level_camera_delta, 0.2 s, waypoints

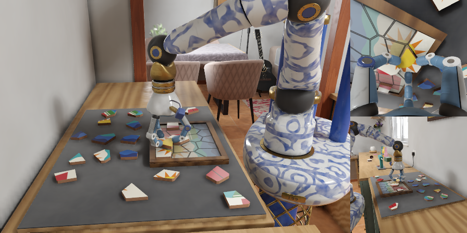R -28 365 720, 1 100 0, -100 1 3, 36, tips 0 -26 133, 22 13 132, -23 13 132. Base. Camera 407, 0 37 93, 100 0 0

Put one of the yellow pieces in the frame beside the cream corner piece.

R500503499500498499485t500505497i494496497m508497496 B500500500
